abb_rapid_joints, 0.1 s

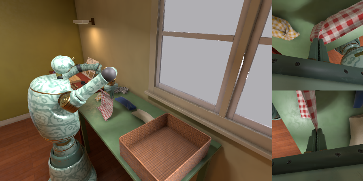R joints 140 26 -123 110 -81 82 -47, 441 -116 219, -1 -1 -100, 100 0 -1, 2. L joints 106 35 -82 111 143 -124 -105, 441 131 221, -1 0 -100, -70 -71 0, 2. Torso joints 283. Base. Camera -78 -1149 819, 55 72 -43, 80 -61 0
T_ROB_R: MoveAbsJ [140.5,25.6,-123.5,109.9,-81.4,81.7,-46.6], vmax, fine, tool0;
T_ROB_R: g_MoveTo 1.7;
T_ROB_L: MoveAbsJ [106.3,35.5,-81.6,111.2,143.0,-124.0,-104.5], vmax, fine, tool0;
T_ROB_L: g_MoveTo 2.1;
Set_torso [282.9];
Set_base [0.0,0.0,0.0];

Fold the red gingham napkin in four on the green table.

T_ROB_R: MoveAbsJ [137.2,24.2,-124.6,105.8,-82.7,80.5,-48.5], vmax, fine, tool0;
T_ROB_R: g_MoveTo 0.0;
T_ROB_L: MoveAbsJ [102.8,34.5,-80.9,107.2,139.0,-124.1,-107.9], vmax, fine, tool0;
T_ROB_L: g_MoveTo 4.7;
Set_base [0.0,0.2,0.0];
